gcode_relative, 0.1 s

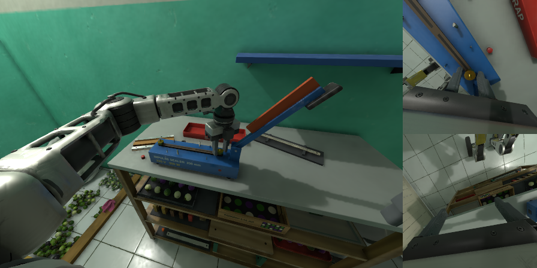R 318 -250 220, 0 0 -100, 0 100 0, 110. L 508 116 93, 0 0 -100, 75 -66 0, 34. Base. Camera 122 34 428, 77 32 -56, 38 -93 0

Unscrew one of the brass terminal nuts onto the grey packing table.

T2 G91 G1 X0.0 Y0.0 Z0.0 A0.0 B0.0 C-12.5 S34.2
